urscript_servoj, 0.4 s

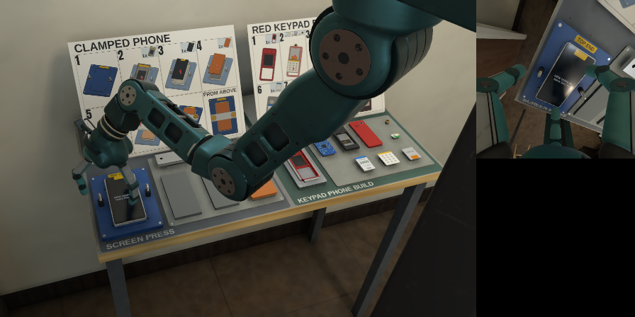R joints -5 22 78 34 -78 117, 543 103 57, 5 -1 -100, -39 -92 -1, 107, tips 0 -62 152, 53 31 152, -54 31 152. Torso joints 776. Base. Camera -151 439 818, 51 -54 -67, -68 -73 7
servoj([-0.0946, 0.3858, 1.3656, 0.6001, -1.3654, 2.0402])
rq_move(70)
set_thumb([0.000, -0.062, 0.152])
set_index([0.053, 0.031, 0.152])
set_middle([-0.054, 0.031, 0.152])
set_torso([0.776])
set_base([0.000, 0.000, 0.0000])

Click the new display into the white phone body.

servoj([-0.1092, 0.4465, 1.1666, 0.6227, -1.2872, 2.0031])
rq_move(69)
set_index([0.054, 0.031, 0.152])
set_middle([-0.055, 0.032, 0.152])
set_base([0.000, 0.000, 0.0001])
